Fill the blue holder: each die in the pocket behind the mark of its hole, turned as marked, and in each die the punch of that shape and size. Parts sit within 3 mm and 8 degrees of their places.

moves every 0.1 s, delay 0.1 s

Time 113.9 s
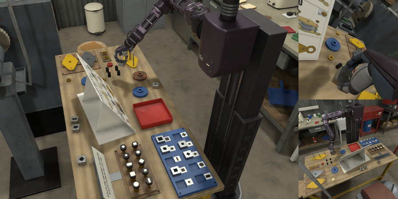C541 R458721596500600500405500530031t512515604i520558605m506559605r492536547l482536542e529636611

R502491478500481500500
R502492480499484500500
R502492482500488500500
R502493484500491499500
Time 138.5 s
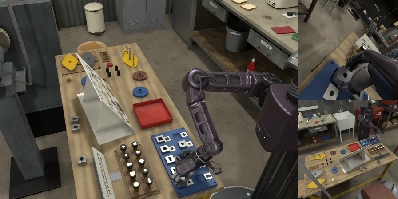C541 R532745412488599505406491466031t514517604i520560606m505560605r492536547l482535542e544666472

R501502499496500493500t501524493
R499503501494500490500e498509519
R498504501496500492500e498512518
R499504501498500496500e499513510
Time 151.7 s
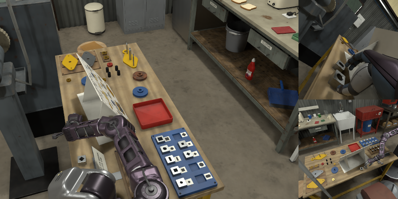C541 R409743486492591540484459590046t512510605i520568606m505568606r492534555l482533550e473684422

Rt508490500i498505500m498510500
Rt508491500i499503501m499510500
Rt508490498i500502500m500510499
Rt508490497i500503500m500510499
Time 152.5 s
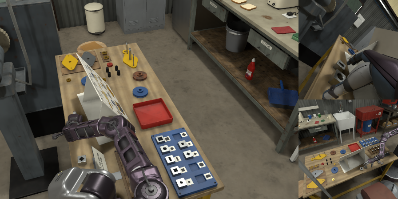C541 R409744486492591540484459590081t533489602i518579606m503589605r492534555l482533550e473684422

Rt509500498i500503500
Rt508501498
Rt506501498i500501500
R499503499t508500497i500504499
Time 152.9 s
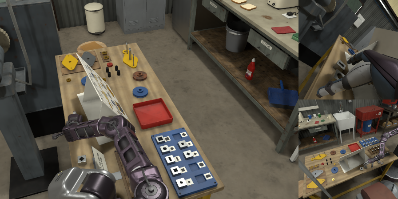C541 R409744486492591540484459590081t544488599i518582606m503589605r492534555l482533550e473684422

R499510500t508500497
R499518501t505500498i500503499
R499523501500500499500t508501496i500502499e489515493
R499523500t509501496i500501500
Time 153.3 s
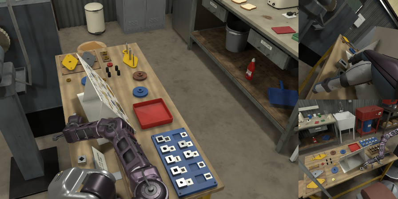C541 R408747486492591540484459590081t552489596i518586605m503589605r492534555l482533550e471687422

R500518499t507501497i500499500
R501511495t505501498i500499501
R502504489t508502496i500502500
R503501483t509502494i500499500
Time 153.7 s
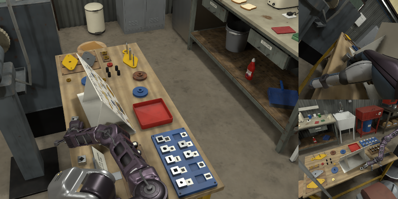C541 R408755486493591540484460590081t561490592i518586605m503589605r492534555l482533550e468692419

R503500479t509502494i500499500
R503500479t508502494i499500500
R503500481i500503499
R502495487t504501497i500505498
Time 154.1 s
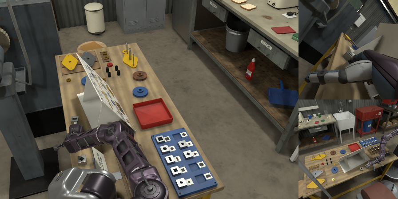C541 R409755479493591540484459590081t571492585i518587605m503589605r492534555l482533550e472690421

R501485494t503501497e505486503
R500476500t503501497i500501499
R499472502t504501497i501500500
R499478502t502501499i501500500
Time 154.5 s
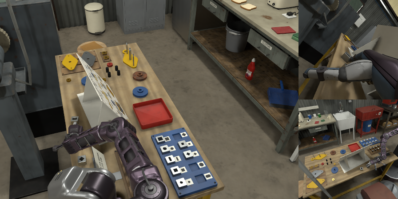C541 R410752477493591540484459590081t575493582i517590604m503590605r492534555l482533550e474685423

R500488501t502501499i500501500
Rt505502495
Rt506502494
Rt506503494
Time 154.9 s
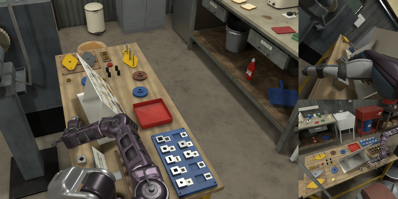C541 R410745478493591540483460590081t579495579i518589604m503590605r492534555l482533550e475682423

Rt494498506i502493501m502493500
R500497500497500499500t467497523i502486501m502487500
R500496501493500499500t440501530i502487501m502487501
R500495503489500498500t438507522i501489500m501487500
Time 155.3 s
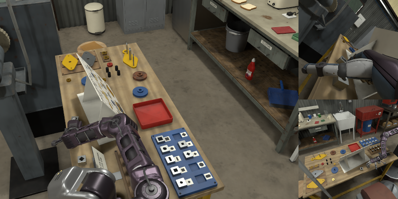C541 R410745478494592539483461590076t575494583i519582606m505583605r492534555l482533550e475682423

R500495504486500497500t457511509i500496500m500489500
R500496505483500497500t481512501i500496500m500495500
R499497505482500497500t494510500i500496500m500496500
R499499505484500498500t499503500m500497500
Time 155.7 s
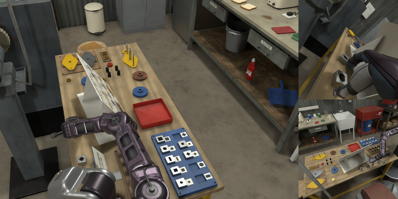C541 R410744479497598521482478596055t514504605i520572606m505570605r492534555l482533550e474680423

R499501504487500498500t499502500i500497500m500499500
R500501502491500498500t500504500i500498500m500498500
R500501501494500499500t501514498i500494499m500494498r500500498l500500498
Rt500502500i500498500m500499500r499500500l501500500
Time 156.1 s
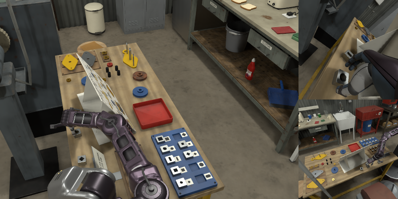C541 R410744481500600503482497598047t513509605i520568606m505568605r492534555l482533550e470682421

Ri500501500m500502500l500500501
Rr500500501l500500501
Rt500497500
hold
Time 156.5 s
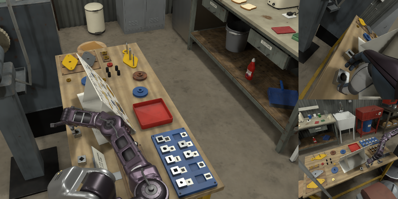C541 R409745481500600500482500598042t513512605i520567605m505567605r491534555l482533550e469682421

hold
hold
R501498499
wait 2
R500499499
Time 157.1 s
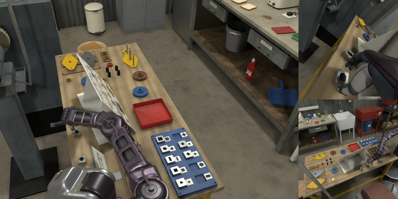C541 R410744481500600500482500598045t513511605i520568605m505568605r492534555l482533550e469682421

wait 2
R500499499500497500500
R500499499500494500500
R501499499500491500500
R501499499500489500500
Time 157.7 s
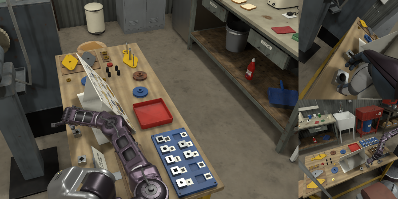C541 R410744481500600500477500597045t513511605i520568605m505568605r492534555l482533550e470682421

R500499499500487500500
R500499499500487500500
R500499499500488500500
R501499500500491500500
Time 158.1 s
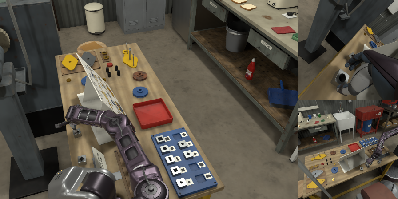C541 R410744481501600500461500592045t513511605i520568605m505568605r492534555l482533550e473683423

R502499502500494500500
R503500504500497500500
R503500503
hold
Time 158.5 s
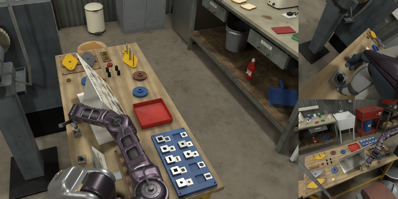C541 R411744482501600500454500589045t513511605i520568605m505568605r492534555l482533550e475683423

hold
hold
R500506499500501500500
R500512499500502500500
R500515499
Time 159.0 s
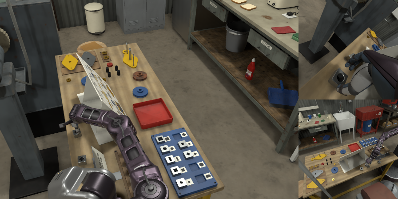C541 R411746483500600500455500589045t513511605i520568605m505568605r492534555l482533550e474684423

R500512499
R500507499e497503498
Re498499499
hold
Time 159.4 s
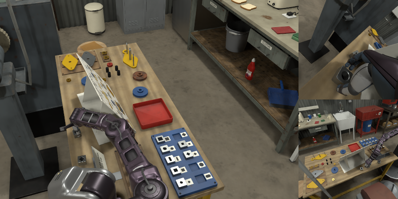C541 R411750483500600500456501590045t513511605i520568605m505568605r492534555l482533550e472687422

hold
hold
Rt500506500i500495500m500495500
hold
Ri500495500
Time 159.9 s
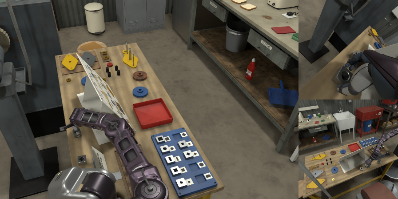C541 R411750483500600500456500590041t513513605i520566605m505566605r492534555l482533550e472687422

Rt500500499i500495500m500495500
Rt500499500i500495500m500495500
Ri500497500
Rt500501500i500499500m500501500
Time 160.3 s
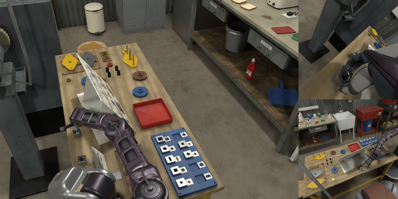C541 R411750483500600500456500590035t513513604i520561606m505560605r492534555l482533550e472687422

Rt501511498i500496499m500498499r500500499l500500499
Rt502521496i499492498m500493498r500500497l500500498
Rt502525493i499489497m499489496l501500498
R500494499t502523494i499488497l501500498
R500485499t502524493i499487496m499488496r500500498l501501498
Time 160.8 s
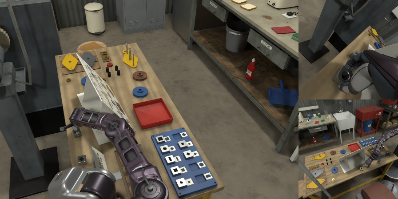C541 R411750483500600500456500590031t513516604i520560605m505560605r492534553l482533548e472687422

R502473497r500500498
R506461492i498487497r500500498l500500498
R513455486r500500498l500500498
R521456477e541465510
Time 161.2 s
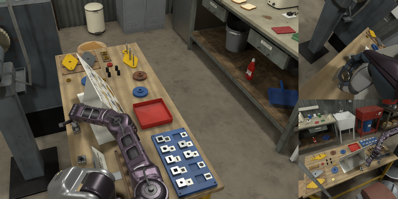C541 R412742482501600500456500590031t513516604i520560605m505560605r492534551l483534546e476681424

R529461468r500500498l500500498e551466507
R534468462500499500500e553473504
R537473460
R538475459499499500500r500501499l500501499
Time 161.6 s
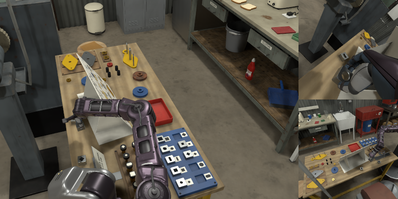C541 R420728474500600501456499590031t513517604i520560605m505560605r492534549l482534544e495668427

R538475459
R539476459
R539477462499499499500e547495489
R539479465t501524493r499501499l500501499
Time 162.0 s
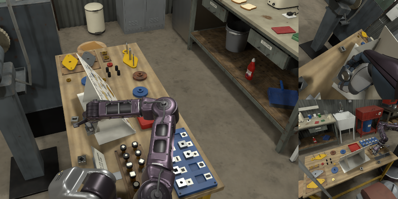C541 R437717457499600501455499589031t513517604i519560605m505560605r492534548l482534543e515665425

R537482472
R534487480
R532495491499499500500
R532503502
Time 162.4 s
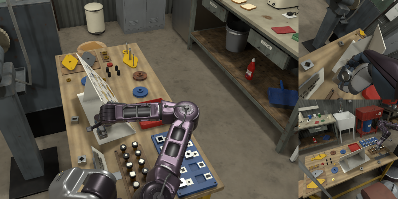C541 R452711446500600501454499589031t512517604i519560605m505560605r491535547l482535542e531666421

R535512513
R539519521
R542524526500499499500
R543527529
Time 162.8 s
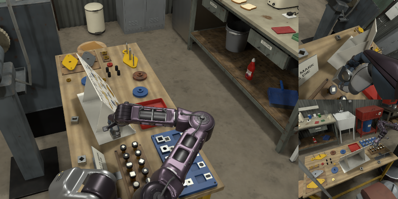C541 R465714450499600500453500588031t512517604i519560605m505560605r491535547l482535542e543673415

R541528529
R539528529
R536525527
R531522523
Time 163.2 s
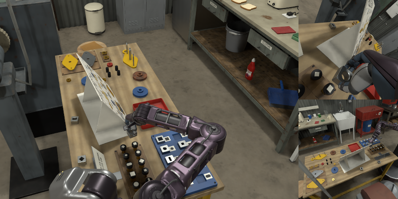C541 R482726462500600500452500588031t512517604i519560605m505560605r491535547l482535542e552679408

R524517518
R518513514
R512507509
R505503503
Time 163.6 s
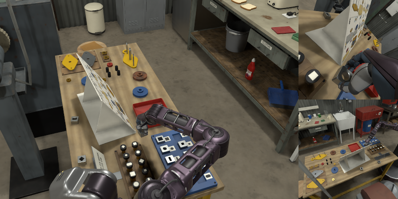C541 R492733470500600500452500588031t512517604i519560605m505560605r491535547l482535542e554681406

hold
hold
hold
R499498499500499500500
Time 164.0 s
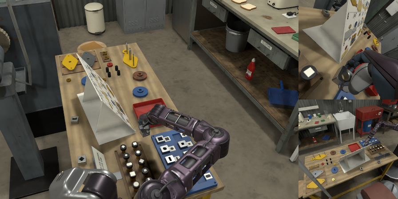C541 R494734471500600500452500588031t512517604i519560605m505560605r491535547l482535542e555681406

hold
B497503495
B488512482
B478524465
